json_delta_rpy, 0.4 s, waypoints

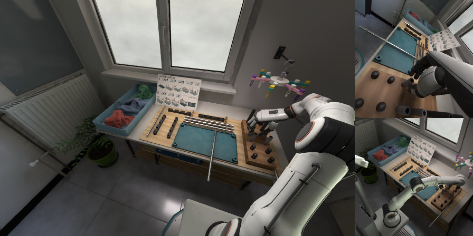R 642 -162 147, 1 0 -100, 21 98 0, 27, tips 21 42 177, 34 90 178, 8 91 178, -14 57 94, -31 55 85. Base. Camera 21 180 731, 70 22 -68, 29 -96 0

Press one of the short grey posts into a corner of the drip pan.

{"arm": {"position": {"x": -0.3, "y": -0.7, "z": -19.1}, "rotation": {"roll": 0.0, "pitch": -0.1, "yaw": 0.0}, "thumb": {"thumb_x": 0.2, "thumb_y": 0.1, "thumb_z": 0.0}, "index": {"index_x": 0.1, "index_y": 0.2, "index_z": 0.1}, "middle": {"middle_x": 0.0, "middle_y": 0.2, "middle_z": 0.1}, "ring": {"ring_x": -0.1, "ring_y": 0.0, "ring_z": 0.0}, "little": {"little_x": 0.3, "little_y": 0.0, "little_z": -0.2}}, "base": {"forward": 0.1, "left": 0.0, "turn_left": 0.0}}
